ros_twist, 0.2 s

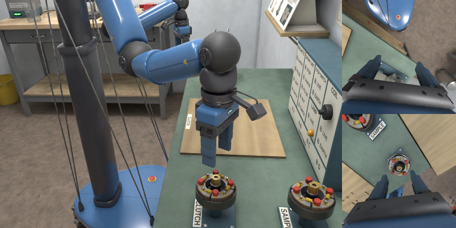R 437 -570 197, 0 0 -100, -47 -88 0, 60. L 259 284 154, 0 0 -100, -44 90 0, 94. Base. Camera 438 -1113 593, -15 86 -48, 99 15 -5

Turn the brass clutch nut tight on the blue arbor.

right_twist: {linear: {x: 0.000, y: 0.001, z: 0.034}, angular: {x: 0.00, y: 0.00, z: 0.00}}
right_gripper: {position: 0.060}
left_twist: {linear: {x: 0.000, y: 0.000, z: 0.000}, angular: {x: 0.00, y: 0.00, z: 0.00}}
left_gripper: {position: 0.094}
cmd_vel: {linear: {x: 0.000, y: 0.000}, angular: {z: 0.00}}
